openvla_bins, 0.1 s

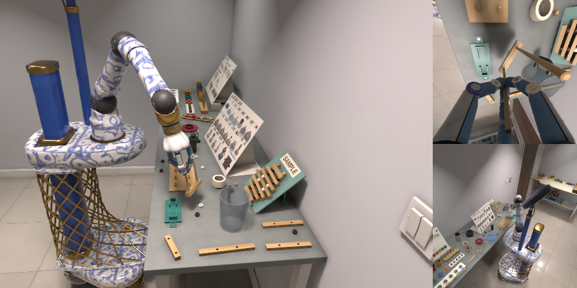R -112 92 981, 20 89 42, 90 0 -44, 0, tips 0 -8 146, 7 4 146, -7 4 146. Base. Camera 701, 5 -89 -45

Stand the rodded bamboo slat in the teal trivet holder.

118 132 124 122 110 114 9 128 128 128 128 128 128 128 128 128 128 128 128
